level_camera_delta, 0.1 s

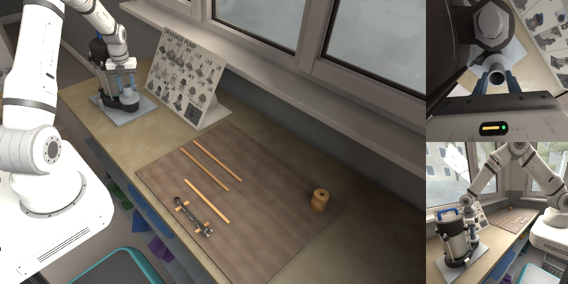R -358 680 1062, 0 100 1, 100 0 8, 39. Base. Camera 809, 0 68 73, 100 1 0

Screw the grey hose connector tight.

R500499499500471500515 B500500500
